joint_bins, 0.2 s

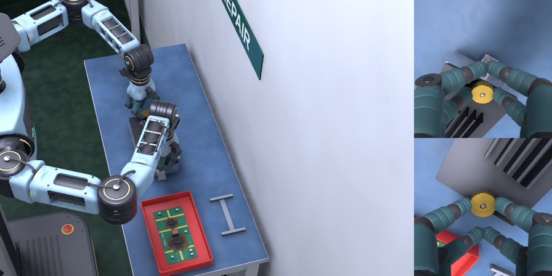R joints 90 37 -92 99 90 -88 27, 478 -121 865, 0 0 -100, 82 58 0, 20, tips 18 -18 130, 19 18 131, -19 6 127, -19 -6 127. L joints 92 36 -93 103 -89 87 97, 456 105 865, 0 0 -100, 86 51 -1, 0, tips 19 10 127, 19 -3 125, -19 -19 130, -19 18 130. Torso joints 607. Base. Camera 254 -1244 2349, 19 61 -77, 96 -26 3

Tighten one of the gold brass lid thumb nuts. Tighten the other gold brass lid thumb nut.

128 132 128 137 127 128 223 13 128 128 128 128 128 128 128 128 128 128 128 128 128 124 128 119 128 129 32 32 128 136 131 128 117 133 128 117 133 128 140 132 128 128 128 128
